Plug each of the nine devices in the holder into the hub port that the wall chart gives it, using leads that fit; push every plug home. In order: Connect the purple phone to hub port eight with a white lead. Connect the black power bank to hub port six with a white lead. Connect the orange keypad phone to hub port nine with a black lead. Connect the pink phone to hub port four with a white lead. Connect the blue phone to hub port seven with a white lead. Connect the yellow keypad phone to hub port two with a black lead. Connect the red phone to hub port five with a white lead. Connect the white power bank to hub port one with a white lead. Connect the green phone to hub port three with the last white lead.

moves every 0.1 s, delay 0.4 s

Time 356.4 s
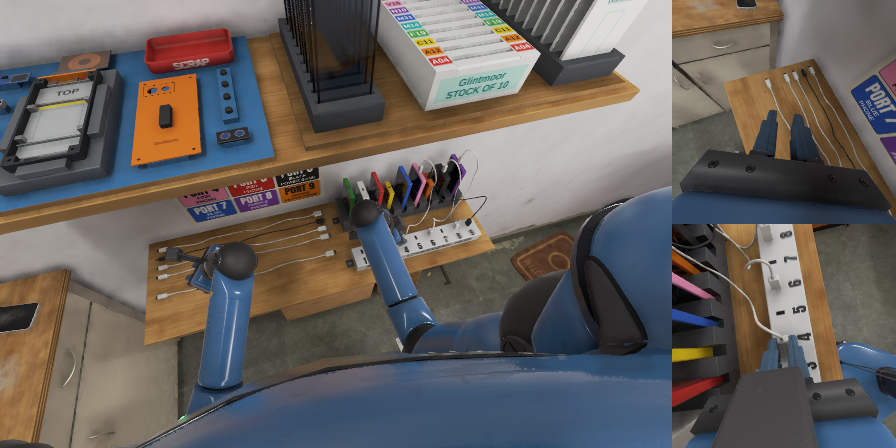C558 R550697357554583516527501404015e545651273 L414669320433572519526500596022e445652234

hold
R501506500
R501503500498500502511
R500501500
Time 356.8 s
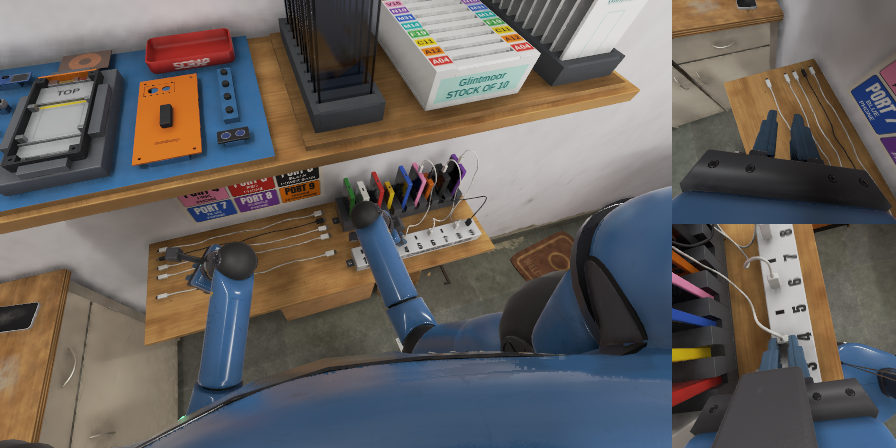C558 R550697357554582517527502404015e545651273 L414669320433572519526500596022e445652234

R500500500
hold
hold
R500499500
R500498500
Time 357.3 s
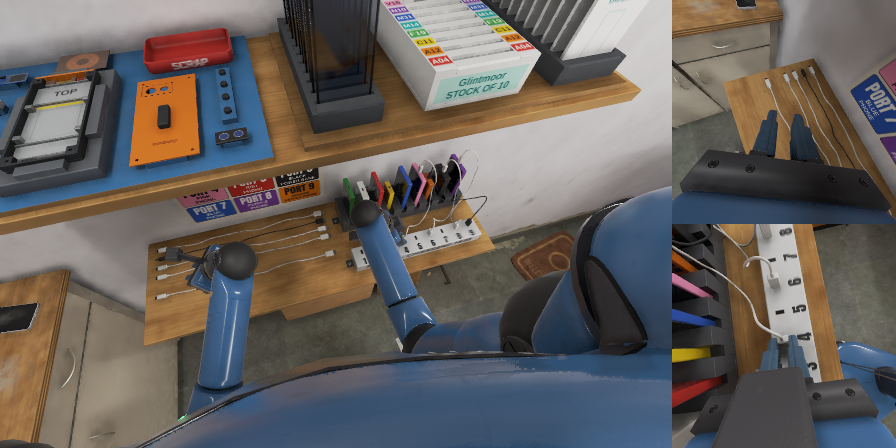C558 R550697356553583515527500404015e544651272 L414669319433572518526500596022e444652233

R498495500
R496490499
R493482497 L499501500
R489474495 L496502499500499501500
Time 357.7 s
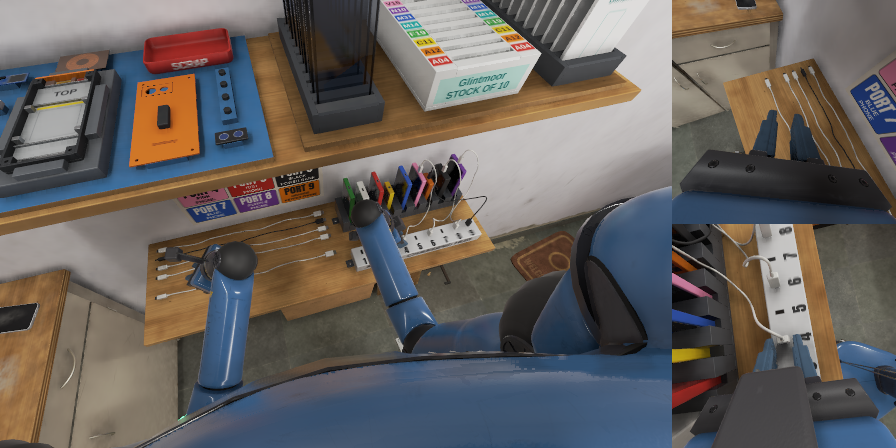C558 R550697357553584515527500404026e544651272 L414669319433572518526500596022e444652233

R486466494501499500500 L492504498500497502500
R483462492502495499500 L487506498500495502500
R480462490500483496500 L483508497500494503500
R477466489497470493500 L480509496500493504500
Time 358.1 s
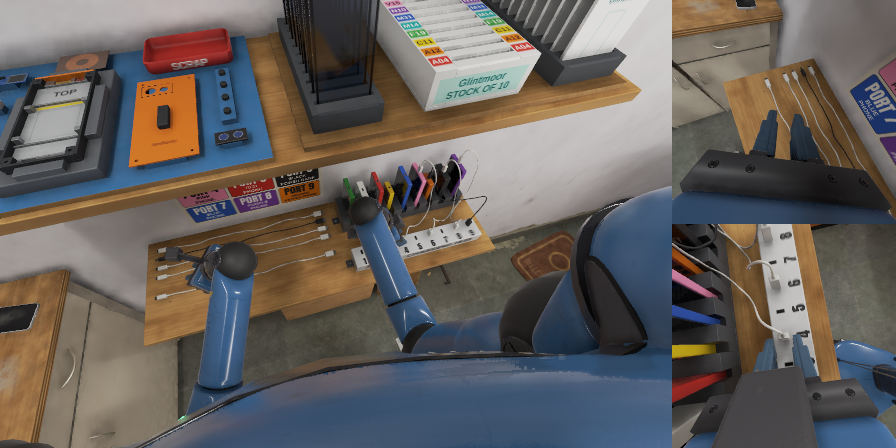C558 R547691356553584515527500404026e544651272 L413669319433572518526500596022e444652233

R479474489493465490500 L481508496500493504500
R482483489489465486500 L484507497500494503500
R484488491487466483500 L486507498500495503500
R485491492486467481500 L486507498500495503500
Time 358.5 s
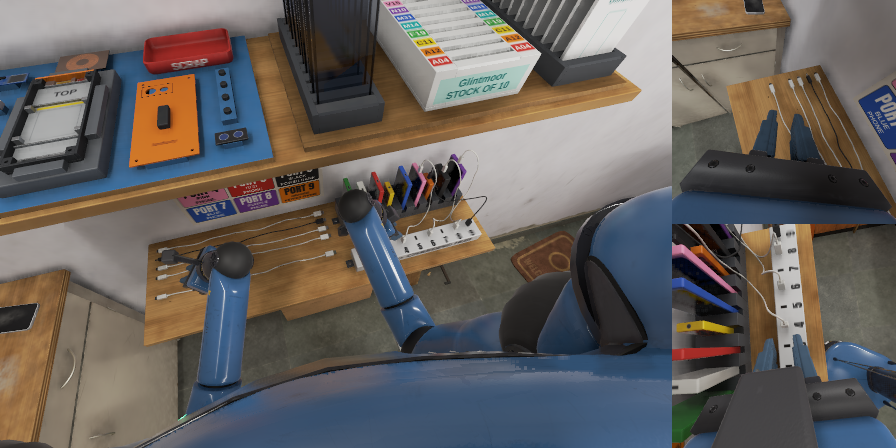C558 R539674352552582526545500411026e544652268 L407673318429569512518501598022e444652234

R485494493485468480500 L486507498500495503500
R485497494485470480500 L486507498500495503500
R485500496484471479500 L486507497500495503500
R484503497483471478503 L486506497500495503505
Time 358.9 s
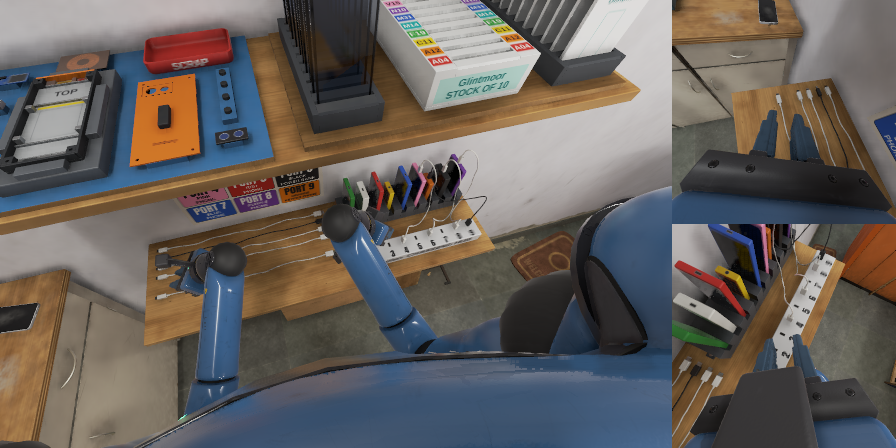C558 R530667348551576540581473448026e545652265 L399676317425565506509502600022e444652236

R483506498481472478500 L486506498500495503500
R482509500480474479500 L486507498500495503500
R482512501479474479500 L485508498500494503500
R481514502479475478500 L485508497500494503500
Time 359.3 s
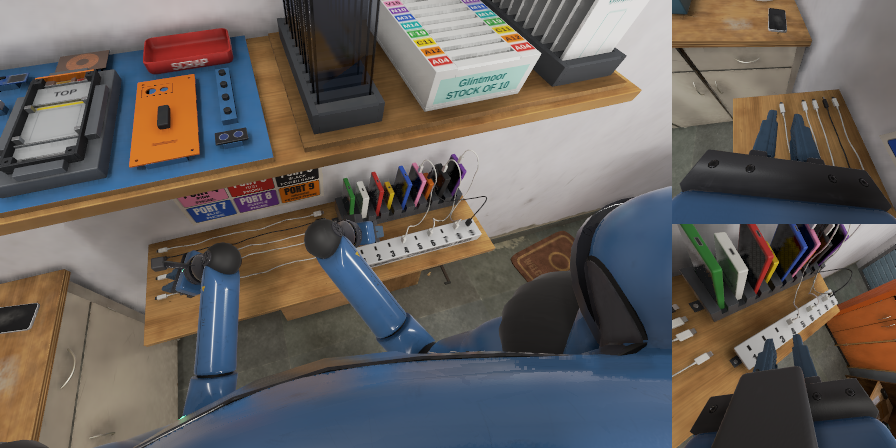C558 R524666345554570547580439499026e545652264 L393679316421562499501502600022e444652237

R480516503478476478500 L485507497500495503500
R481518503476476479500 L485507497501495503500
R480520504475477479500 L484508497501494503500
R480522504474478479500 L485509498500494503500
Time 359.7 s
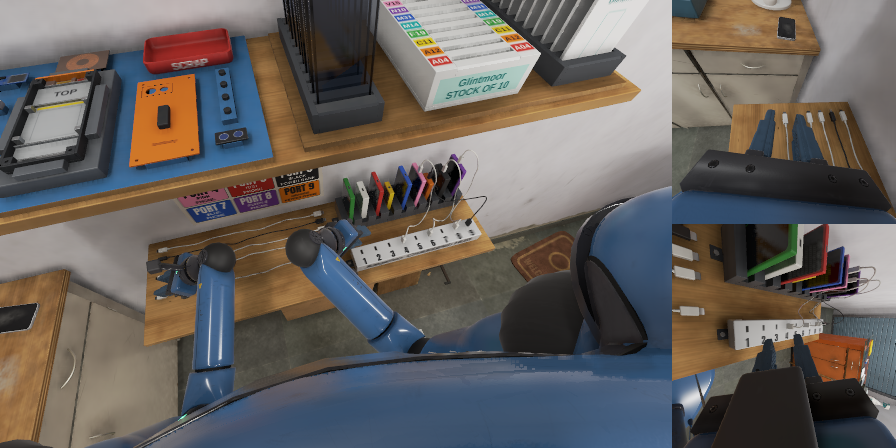C558 R516670345557566549546425548029e540651267 L386683315419558492492502600027e443652241

R480523504474480480500 L486510499500494503500
R480525505474482481500 L487511499500495503500
R482525504475486483500 L489513500500495503500
R485525503478491486500 L492515501500496502500
